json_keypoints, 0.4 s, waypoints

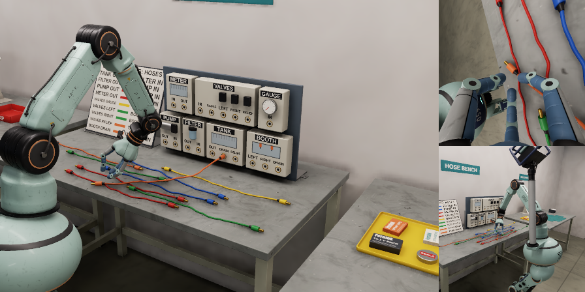R 343 90 57, -36 50 -79, 45 -64 -62, 25, tips 0 -21 147, 18 10 147, -18 10 146. Base. Camera -787 -1092 748, 79 50 -35, 53 -85 1
{"arm": {"points": [385.8, 29.5, 151.6, 332.9, 104.5, 71.1, 353.4, 75.4, 43.2], "thumb": [0.0, -20.7, 146.6], "index": [18.0, 10.2, 146.8], "middle": [-17.8, 10.1, 146.4]}, "base": [0.0, 0.0, 0.000]}

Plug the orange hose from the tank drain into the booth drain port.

{"arm": {"points": [386.3, 28.0, 148.3, 333.3, 105.4, 70.0, 353.1, 76.0, 41.0], "thumb": [0.0, -21.4, 146.7], "index": [17.8, 10.7, 146.8], "middle": [-18.0, 10.3, 146.5]}, "base": [0.1, 0.0, 0.000]}
